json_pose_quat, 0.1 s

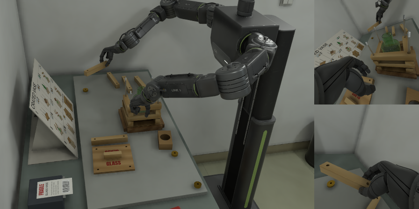R 586 -403 988, 37 11 -92, 56 -81 13, 17, tips 13 23 105, 20 52 106, 6 52 105, -8 36 47, -18 35 43. L 501 127 1010, -13 -12 -98, -69 73 1, 31, tips 13 -18 104, 20 -61 105, 6 -61 105, -9 -34 55, -18 -33 50. Base. Camera 770 1274 1788, -24 -82 -53, -97 25 5
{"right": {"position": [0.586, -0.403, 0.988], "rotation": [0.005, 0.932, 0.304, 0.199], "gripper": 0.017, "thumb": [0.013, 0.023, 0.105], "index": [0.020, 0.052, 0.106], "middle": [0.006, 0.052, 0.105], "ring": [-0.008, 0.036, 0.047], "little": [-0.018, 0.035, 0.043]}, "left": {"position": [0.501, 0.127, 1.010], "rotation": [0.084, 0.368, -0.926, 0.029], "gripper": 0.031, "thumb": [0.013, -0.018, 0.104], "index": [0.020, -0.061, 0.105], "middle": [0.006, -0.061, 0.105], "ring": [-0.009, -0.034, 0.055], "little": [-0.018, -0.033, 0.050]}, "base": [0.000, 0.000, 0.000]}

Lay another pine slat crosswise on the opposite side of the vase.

{"right": {"position": [0.580, -0.377, 1.008], "rotation": [-0.020, 0.891, 0.407, 0.202], "gripper": 0.002, "thumb": [0.015, 0.041, 0.099], "index": [0.019, 0.043, 0.103], "middle": [0.005, 0.044, 0.102], "ring": [-0.008, 0.035, 0.048], "little": [-0.018, 0.034, 0.044]}, "left": {"position": [0.469, 0.136, 0.988], "rotation": [0.058, 0.463, -0.884, 0.026]}}
